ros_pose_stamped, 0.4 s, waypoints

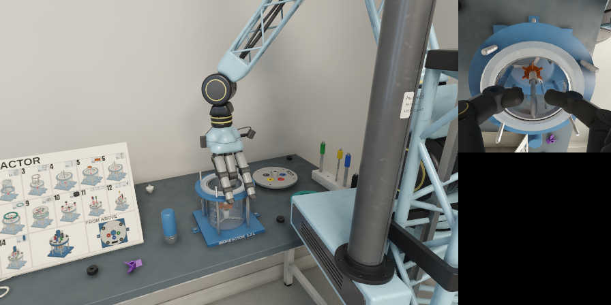R 359 364 146, -3 0 -100, -98 -17 3, 27, tips 0 -26 157, 30 124 157, 0 23 160, -30 125 156. Base. Camera -378 473 535, 92 -15 -37, -18 -98 -4
pose: {position: {x: 0.3592, y: 0.3645, z: 0.1457}, orientation: {x: 0.765, y: -0.643, z: -0.012, w: 0.013}}
gripper: {position: 0.0265}
thumb: {thumb_x: 0.0000, thumb_y: -0.0265, thumb_z: 0.1574}
index: {index_x: 0.0303, index_y: 0.1242, index_z: 0.1572}
middle: {middle_x: 0.0000, middle_y: 0.0233, middle_z: 0.1603}
ring: {ring_x: -0.0303, ring_y: 0.1255, ring_z: 0.1562}
base: {forward: 0.0000, left: 0.0000, turn_left: 0.000}

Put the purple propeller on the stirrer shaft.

pose: {position: {x: 0.3544, y: 0.3755, z: 0.2019}, orientation: {x: 0.776, y: -0.630, z: -0.012, w: 0.013}}
gripper: {position: 0.0267}
thumb: {thumb_x: 0.0000, thumb_y: -0.0268, thumb_z: 0.1574}
index: {index_x: 0.0303, index_y: 0.1244, index_z: 0.1569}
middle: {middle_x: 0.0000, middle_y: 0.0235, middle_z: 0.1602}
ring: {ring_x: -0.0303, ring_y: 0.1241, ring_z: 0.1569}
